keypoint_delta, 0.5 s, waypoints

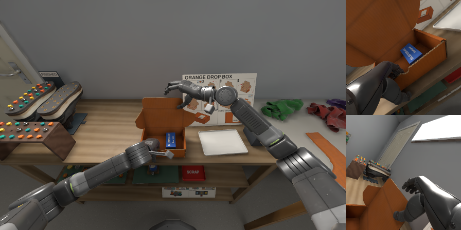R 1 353 473, -60 75 27, -64 -65 40, 68, tips 15 5 124, 21 88 126, 4 88 125, -12 89 122, -27 89 109. L -85 591 342, 4 100 4, -8 4 -100, 45, tips 15 -17 125, 21 -78 126, 4 -76 125, -12 -78 122, -28 -80 109. Base. Head 0 42. Camera 1407, 0 69 73, 100 0 0

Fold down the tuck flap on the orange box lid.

R501544472504487563498465530t500500500i500500500m500500500r500500500l500502500 L500515500497498482498503501t501504500i501497500m500493504r500500500l500500500 B500500500
